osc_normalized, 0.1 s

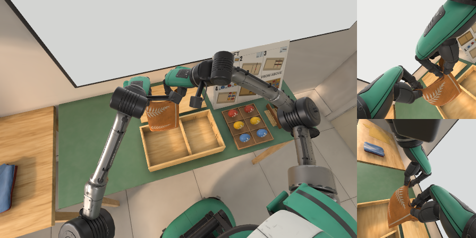R 542 -142 390, 10 6 -99, 88 47 12, 0, tips 17 38 125, 25 52 126, 6 48 126, -10 43 56, -22 42 51. L 581 -63 389, 10 -5 -99, -86 50 -11, 0, tips 15 -36 126, 24 -48 125, 8 -49 127, -10 -43 56, -22 -42 51. Base. Camera 247 51 909, 37 -27 -89, -58 -82 1

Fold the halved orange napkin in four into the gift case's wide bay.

[0.000, 0.000, 0.000, 0.000, 0.000, 0.000, 1.00, 0.000, 0.000, 0.000, 0.000, 0.000, 0.000, 0.000, 0.000, 0.000, 0.000, 0.000, 0.000, 0.000, 0.000, 0.000, 0.000, 0.000, 0.000, 0.000, 0.000, 0.000, 1.00, 0.000, 0.000, 0.000, 0.000, 0.000, 0.000, 0.000, 0.000, 0.000, 0.000, 0.000, 0.000, 0.000, 0.000, 0.000, -0.004, 0.003, -0.005]
